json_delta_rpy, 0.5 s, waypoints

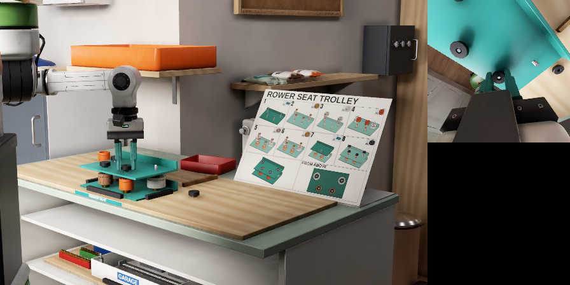R 608 -235 92, 0 0 -100, 4 -100 0, 27. Base. Camera -1092 -309 449, 98 -9 -17, -9 -100 0

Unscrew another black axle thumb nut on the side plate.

{"arm": {"position": {"x": 0.2, "y": 0.0, "z": 0.8}, "rotation": {"roll": 0.0, "pitch": 0.0, "yaw": 59.0}, "grip": 0.44}}
